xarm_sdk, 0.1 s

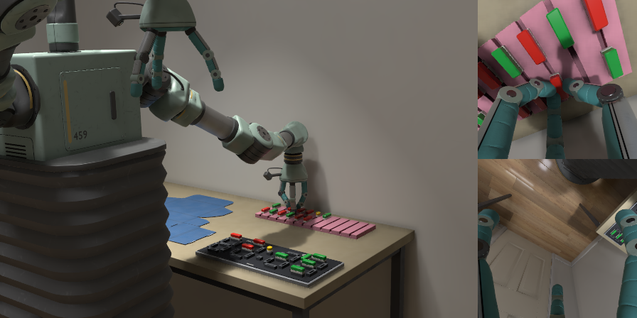R 382 -65 507, 0 0 -100, 0 100 0, 142, tips 0 -82 147, 71 41 147, -71 41 147. L 116 789 28, 0 0 -100, -100 9 0, 5, tips 0 15 145, 7 -6 143, -2 -7 145. Base. Camera 1074 -831 590, -57 79 -21, 81 58 -3
right.set_servo_cartesian([382.0, -64.7, 506.8, -179.9, -0.1, -180.0])
right.set_gripper_position(850)
right.move_thumb(0.0, -81.8, 146.7)
right.move_index(70.7, 40.8, 146.7)
right.move_middle(-70.7, 40.8, 146.7)
left.set_servo_cartesian([116.0, 788.7, 27.6, 179.9, -0.2, -95.0])
left.set_gripper_position(28)
left.move_thumb(0.0, 14.6, 145.4)
left.move_index(7.1, -6.2, 142.6)
left.move_middle(-2.0, -6.7, 144.9)
base.move(0.0, 0.0, 0.0)

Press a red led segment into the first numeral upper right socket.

right.set_servo_cartesian([382.2, -65.1, 506.7, -179.9, -0.1, -180.0])
left.set_servo_cartesian([116.2, 788.2, 25.2, 179.9, -0.3, -95.0])
left.set_gripper_position(274)
left.move_thumb(0.0, -21.6, 117.9)
left.move_index(-27.4, 16.5, 104.0)
left.move_middle(33.4, 19.8, 98.2)
base.move(0.1, 0.0, 0.0)
